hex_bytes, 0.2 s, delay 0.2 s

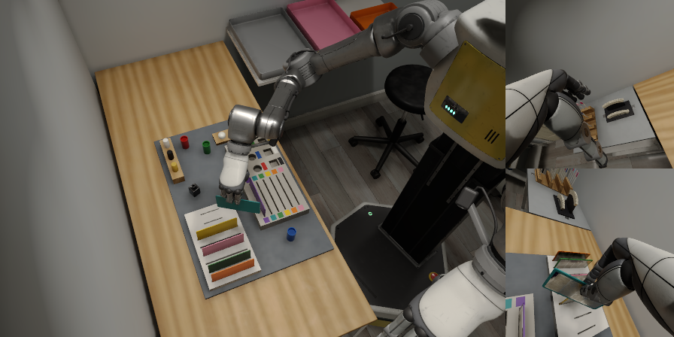R -39 979 567, -2 100 -9, -29 -9 -95, 0, tips 17 42 134, 19 56 136, 7 47 71, -11 44 63. L 235 599 141, 0 100 0, 81 0 59, 104, tips 9 10 133, 25 -112 135, 7 -113 135, -11 -113 131. Base. Camera 1156, 0 82 57, 100 0 0

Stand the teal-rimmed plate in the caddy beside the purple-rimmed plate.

82963E7D47F87B0B9AFFF8008008008008008008008008008008008007FB7FE802800800800000800800800800800800800800800800800800800800800
